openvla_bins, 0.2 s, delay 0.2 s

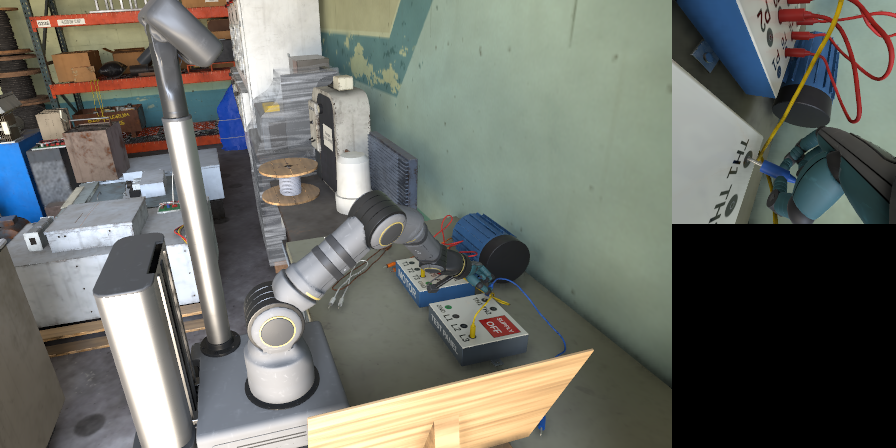R 408 170 1215, 72 69 -1, 44 -44 78, 1, tips 13 29 90, 16 47 92, 6 38 52. Base. Camera 764, -6 -91 -41

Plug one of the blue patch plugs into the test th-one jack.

126 128 129 128 128 128 0 128 128 128 128 128 128 128 128 128 128 128 128
